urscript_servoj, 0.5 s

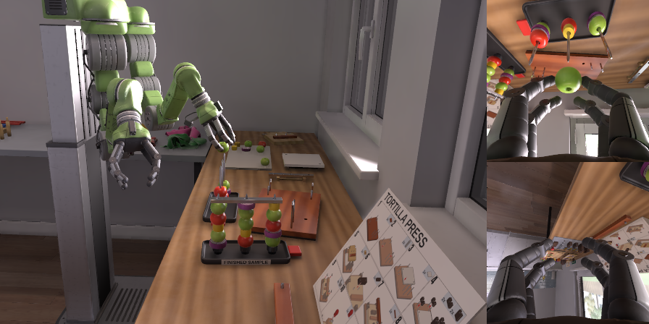R joints 63 -22 48 111 139 114 56, 273 -609 247, 26 -64 -72, 93 38 0, 44, tips 18 -30 147, 18 30 147, -18 30 146, -18 -30 147. L joints -56 19 27 86 104 137 73, 465 -200 238, 53 -8 -84, 16 99 0, 36, tips 19 26 146, 18 -26 146, -18 -17 145, -18 18 144. Torso joints 737. Base. Camera 537 -1549 585, -1 96 -29, 100 2 2
servoj([1.0988, -0.3810, 0.8388, 1.9289, 2.4260, 1.9857, 0.9747]) # right
rq_move(166) # right
set_thumb([0.018, -0.030, 0.147]) # right
set_index([0.018, 0.030, 0.147]) # right
set_middle([-0.018, 0.030, 0.146]) # right
set_ring([-0.018, -0.030, 0.147]) # right
servoj([-0.9829, 0.3333, 0.4666, 1.5067, 1.8133, 2.3879, 1.2749]) # left
rq_move(182) # left
set_thumb([0.019, 0.026, 0.146]) # left
set_index([0.018, -0.026, 0.146]) # left
set_middle([-0.018, -0.017, 0.145]) # left
set_ring([-0.018, 0.018, 0.144]) # left
set_torso([0.737])
set_base([0.000, 0.000, 0.0000])

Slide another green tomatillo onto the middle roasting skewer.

rq_move(165) # right
servoj([-0.9778, 0.3209, 0.4044, 1.5231, 1.8940, 2.2986, 1.3528]) # left
rq_move(213) # left
set_thumb([0.019, 0.021, 0.145]) # left
set_index([0.018, -0.018, 0.144]) # left
set_middle([-0.018, -0.018, 0.144]) # left
set_ring([-0.018, 0.017, 0.144]) # left
